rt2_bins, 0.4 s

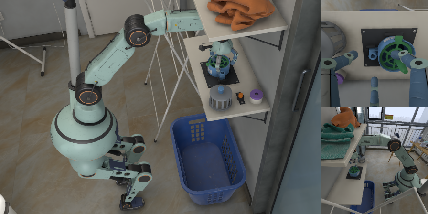R 574 -50 100, 2 1 -100, 56 83 2, 81, tips 0 -49 146, 42 24 147, -42 25 147. Base. Camera 134 -1226 1245, 8 66 -75, 97 -21 -9

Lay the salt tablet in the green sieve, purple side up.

0 152 84 122 128 109 76 108 128 128 128 128 128 128 128 128 128 128 128 128
